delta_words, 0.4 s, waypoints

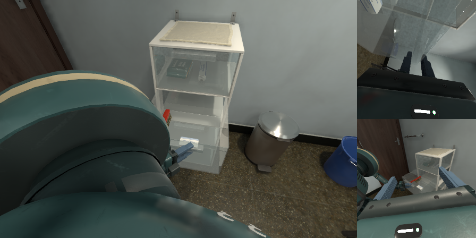R 344 120 93, -58 7 81, 80 -13 58, 110. L 40 495 348, 79 5 61, 3 -100 4, 25. Camera 679, 0 70 71, 100 0 0

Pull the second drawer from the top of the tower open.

L left 2 down 4 tipnear 1 tipleft 2 open 25
